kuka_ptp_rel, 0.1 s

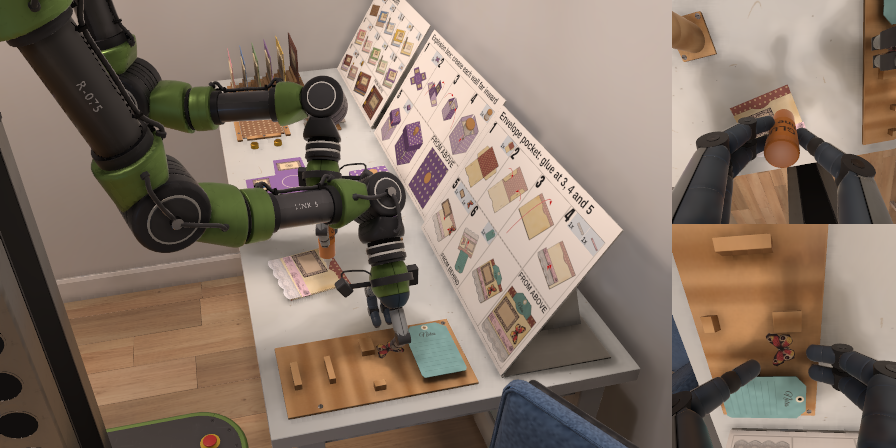R joints -18 11 67 -41 -91 -70, 499 -164 811, 0 -4 -100, -5 100 -4, 45, tips 0 -32 131, 12 30 131, -12 31 133. L joints -18 2 93 40 -93 92, 436 33 895, 1 -1 -100, -31 -95 0, 21, tips 0 20 145, 12 -18 146, -12 -18 146. Torso joints 761. Base. Camera 258 -944 1609, 16 80 -57, 98 -21 -3

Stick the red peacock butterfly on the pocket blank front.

R: GRIP(29.8)
R: SET_thumb({thumb_x 0.0, thumb_y 1.2, thumb_z 0.4})
R: SET_middle({middle_x 0.0, middle_y -1.2, middle_z 0.1})
L: GRIP(6.2)
